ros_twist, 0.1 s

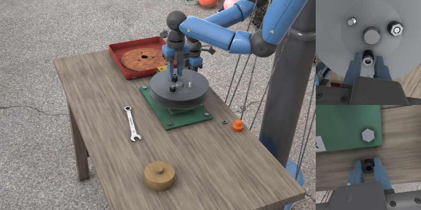R 247 -206 16, 1 0 -100, 5 -100 0, 23. L 387 -81 148, -1 0 -100, 100 -4 -1, 27. Base. Camera 980 1178 994, -31 -75 -58, -93 38 1

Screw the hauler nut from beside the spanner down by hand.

right_twist: {linear: {x: 0.000, y: 0.000, z: 0.000}, angular: {x: 0.00, y: 0.00, z: 0.00}}
right_gripper: {position: 0.000}
left_twist: {linear: {x: 0.000, y: 0.000, z: 0.000}, angular: {x: 0.00, y: 0.00, z: 0.05}}
left_gripper: {position: 0.000}
cmd_vel: {linear: {x: 0.000, y: 0.000}, angular: {z: 0.00}}
